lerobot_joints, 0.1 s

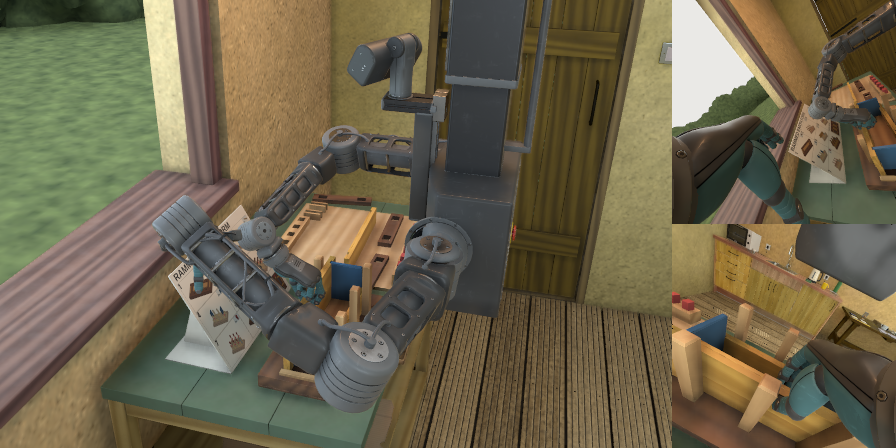R joints 90 14 -107 89 125 -92 -106, 372 -31 146, -2 -17 -99, -100 1 2, 12, tips 16 33 124, 24 60 126, 7 59 125, -11 43 56. L joints 96 85 -74 107 128 -68 -37, 470 328 433, 13 -23 -96, -48 84 -26, 96, tips 15 12 123, 21 -106 124, 4 -106 125, -13 -107 122. Torso joints 397. Base. Camera -97 1332 1104, 25 -85 -46, -96 -28 0
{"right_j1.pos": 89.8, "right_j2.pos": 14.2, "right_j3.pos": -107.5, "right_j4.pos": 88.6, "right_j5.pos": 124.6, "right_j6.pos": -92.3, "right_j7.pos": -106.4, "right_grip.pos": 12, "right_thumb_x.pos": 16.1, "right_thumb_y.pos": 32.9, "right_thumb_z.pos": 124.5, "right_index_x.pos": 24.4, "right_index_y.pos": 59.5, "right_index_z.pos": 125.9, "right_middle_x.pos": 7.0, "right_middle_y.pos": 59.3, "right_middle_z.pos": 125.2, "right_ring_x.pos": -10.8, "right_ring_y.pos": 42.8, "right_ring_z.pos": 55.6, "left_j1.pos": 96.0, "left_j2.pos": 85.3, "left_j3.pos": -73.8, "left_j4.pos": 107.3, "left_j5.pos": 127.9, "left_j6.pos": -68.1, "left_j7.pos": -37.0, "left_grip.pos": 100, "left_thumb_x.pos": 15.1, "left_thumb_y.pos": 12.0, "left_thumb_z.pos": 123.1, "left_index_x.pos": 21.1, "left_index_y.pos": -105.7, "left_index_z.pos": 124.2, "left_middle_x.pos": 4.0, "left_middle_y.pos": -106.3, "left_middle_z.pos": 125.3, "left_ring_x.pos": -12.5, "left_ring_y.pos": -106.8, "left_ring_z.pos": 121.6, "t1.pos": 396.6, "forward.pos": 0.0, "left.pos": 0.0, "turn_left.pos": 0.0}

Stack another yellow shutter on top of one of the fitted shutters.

{"right_j1.pos": 89.7, "right_j2.pos": 14.1, "right_j3.pos": -107.6, "right_j4.pos": 88.6, "right_j5.pos": 124.5, "right_j6.pos": -92.3, "right_j7.pos": -106.4, "right_grip.pos": 19, "right_thumb_x.pos": 16.0, "right_thumb_y.pos": 28.9, "right_thumb_z.pos": 124.5, "right_index_x.pos": 24.4, "right_index_y.pos": 63.5, "right_index_z.pos": 125.9, "right_middle_x.pos": 8.0, "right_middle_y.pos": 63.3, "right_middle_z.pos": 125.2, "right_ring_x.pos": -10.8, "right_ring_y.pos": 42.8, "right_ring_z.pos": 55.5, "left_j1.pos": 96.0, "left_j2.pos": 85.3, "left_j3.pos": -73.8, "left_j4.pos": 107.3, "left_j5.pos": 127.9, "left_j6.pos": -68.1, "left_j7.pos": -37.0, "left_grip.pos": 100, "left_thumb_x.pos": 15.1, "left_thumb_y.pos": 12.0, "left_thumb_z.pos": 123.1, "left_index_x.pos": 21.1, "left_index_y.pos": -105.7, "left_index_z.pos": 124.2, "left_middle_x.pos": 4.0, "left_middle_y.pos": -106.3, "left_middle_z.pos": 125.3, "left_ring_x.pos": -12.5, "left_ring_y.pos": -106.8, "left_ring_z.pos": 121.6, "t1.pos": 396.5, "forward.pos": -0.1, "left.pos": 0.0, "turn_left.pos": 0.0}
